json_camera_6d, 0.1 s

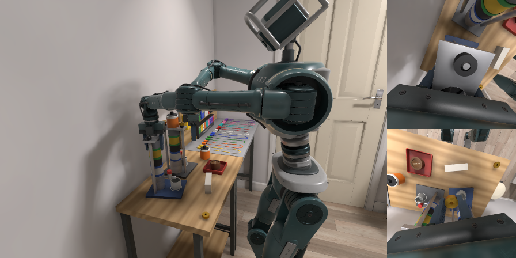R 1 37 1024, 5 95 31, 5 31 -95, 28. L -179 85 1008, 6 95 31, 99 -1 -15, 58. Base. Camera 608, -5 -95 -31
{"right": {"position": [0.001, 0.037, 1.024], "rotation": [0.997, -0.062, 0.036, 0.054, 0.312, -0.949], "gripper": 0.028}, "left": {"position": [-0.179, 0.085, 1.008], "rotation": [0.134, -0.313, 0.940, 0.989, -0.015, -0.146], "gripper": 0.058}, "base": [0.000, 0.000, 0.000]}

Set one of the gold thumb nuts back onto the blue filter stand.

{"right": {"position": [-0.015, -0.013, 1.043], "rotation": [0.980, -0.103, 0.169, 0.192, 0.299, -0.935], "gripper": 0.018}, "left": {"position": [-0.178, 0.087, 1.009], "rotation": [0.134, -0.313, 0.940, 0.989, -0.015, -0.146], "gripper": 0.040}, "base": [0.000, 0.000, 0.000]}
